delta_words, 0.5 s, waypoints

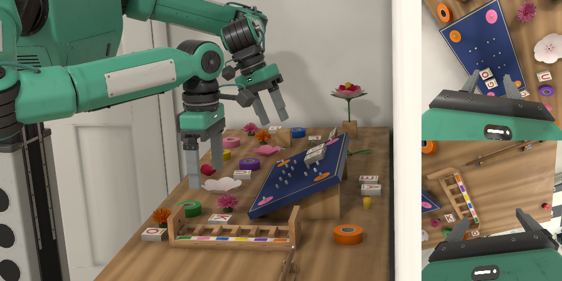R -37 381 1242, -1 100 -1, -34 -1 -94, 110. L 121 376 1626, 32 94 -10, -61 29 74, 57. Base. Camera 578, -2 25 97, 100 8 0

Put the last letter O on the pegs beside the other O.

R near 1 L left 102 down 9 near 68 tipaway 13 cw 48 tipleft 2 B500500500
